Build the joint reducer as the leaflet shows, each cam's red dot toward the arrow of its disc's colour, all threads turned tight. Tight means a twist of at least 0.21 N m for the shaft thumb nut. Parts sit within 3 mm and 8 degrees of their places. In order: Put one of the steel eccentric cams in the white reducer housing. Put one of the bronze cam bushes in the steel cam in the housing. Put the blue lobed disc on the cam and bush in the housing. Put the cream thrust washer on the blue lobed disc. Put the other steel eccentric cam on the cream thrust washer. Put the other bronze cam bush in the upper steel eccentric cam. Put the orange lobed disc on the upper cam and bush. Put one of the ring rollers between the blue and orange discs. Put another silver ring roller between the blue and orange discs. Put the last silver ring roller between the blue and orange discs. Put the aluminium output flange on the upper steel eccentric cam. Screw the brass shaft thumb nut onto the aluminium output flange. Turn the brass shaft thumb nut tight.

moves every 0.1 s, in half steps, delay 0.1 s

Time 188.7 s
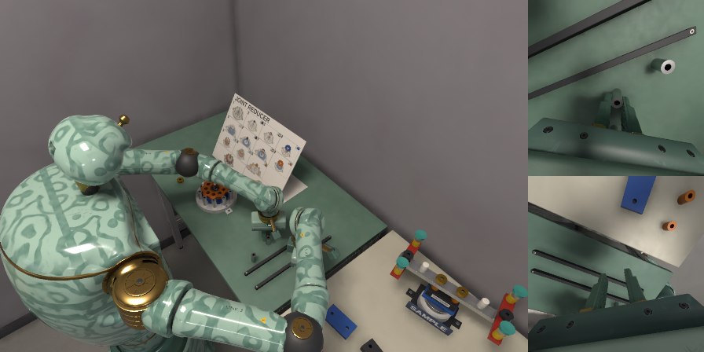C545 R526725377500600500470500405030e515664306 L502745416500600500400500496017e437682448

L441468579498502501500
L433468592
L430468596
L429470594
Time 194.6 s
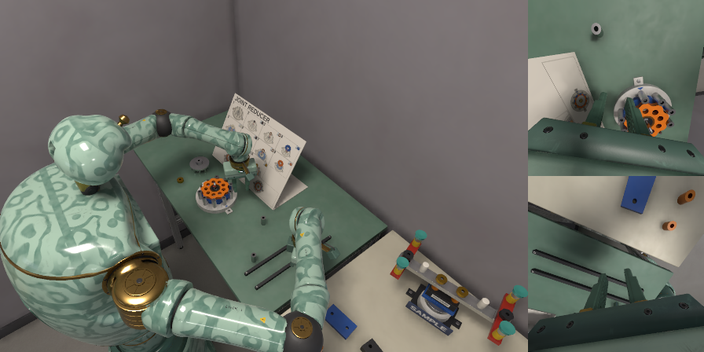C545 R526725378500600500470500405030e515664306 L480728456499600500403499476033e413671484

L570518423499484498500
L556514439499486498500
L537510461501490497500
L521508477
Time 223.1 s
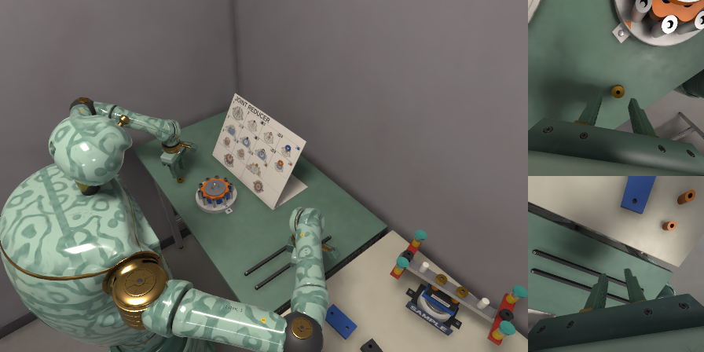C545 R526725377500600500470500405030e515664306 L411739492500600500468500405046e341665496

L499502498
hold
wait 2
L498522497
L499544494
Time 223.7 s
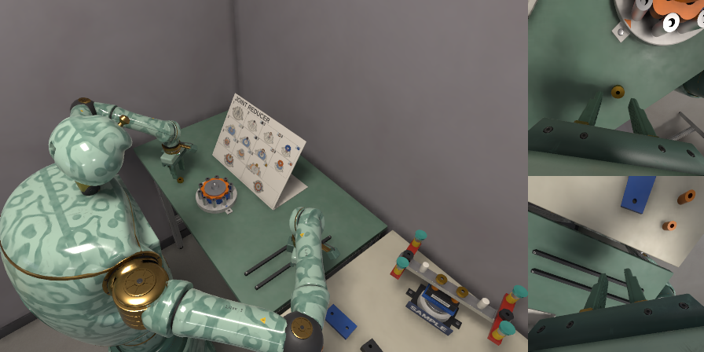C545 R526725378500600500470500405030e515664306 L411740492500600500468500405046e341666496

L500546496
L499538498
L498522497
L499506498
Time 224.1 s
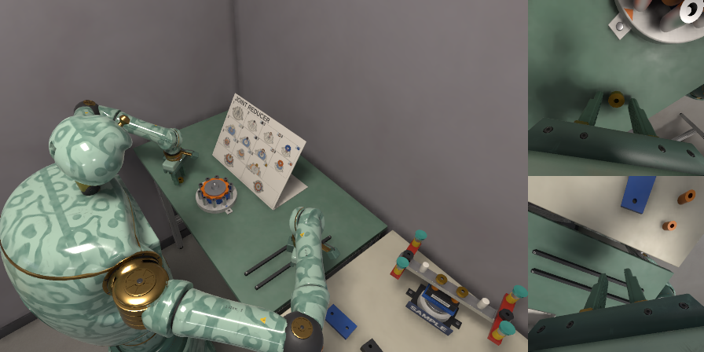C545 R526725378500600500470500405030e515664306 L411749491500600500468500405046e344669496

hold
hold
L500498500500500500460
L500498500500500500460
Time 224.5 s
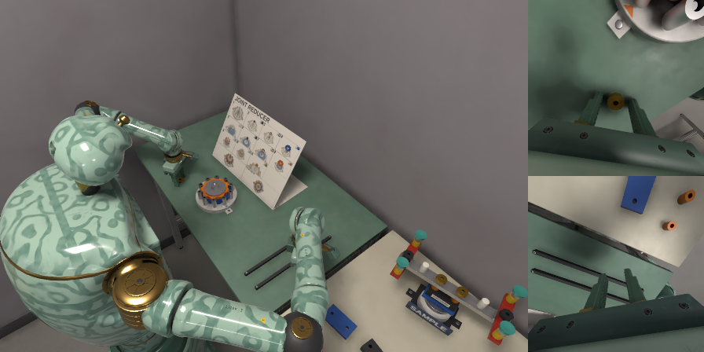C545 R526725378500600500470500405030e515664306 L411750491500600500468500405045e344669496

L500500500500500500468
hold
L503490498500496500500e504490502
L512474493500490500500
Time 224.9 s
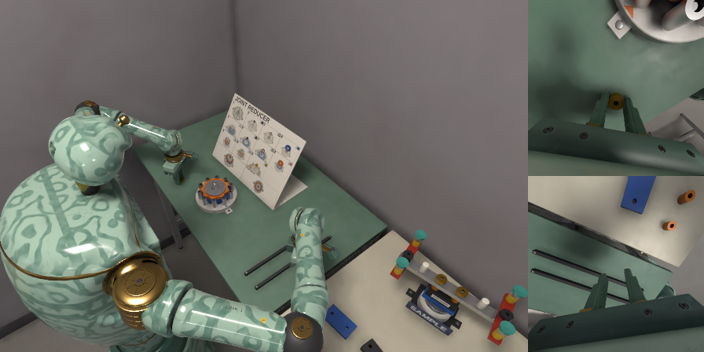C545 R526725377500600500470500405030e515664306 L411750491500600500469500405026e344669496

L535456480500474500500
L562448463500452500500
L583442452500438500500
L590442451500434500500
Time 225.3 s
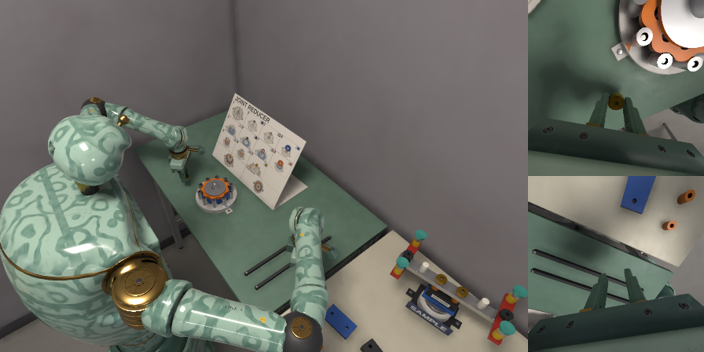C545 R526725378500600500470500405030e515664306 L421740486500600500494500400026e350667498

L588442452499434498500
L586442453499434498500
L583448452500436500500
L582458453500438500500
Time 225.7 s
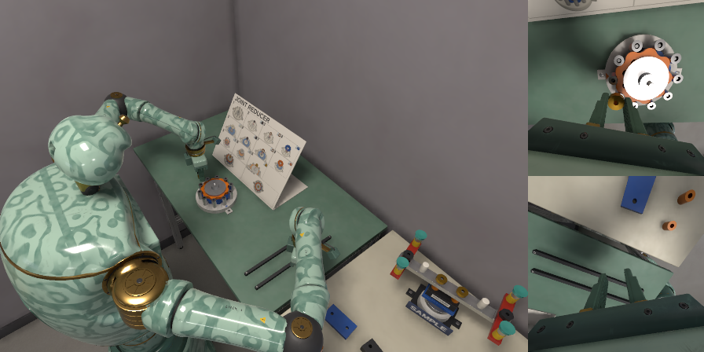C545 R526725378500600500470500405030e515664306 L440728475500600500543500409026e370663500

L562480463499454498500
L533506481499474498500
L510516494
L500510500
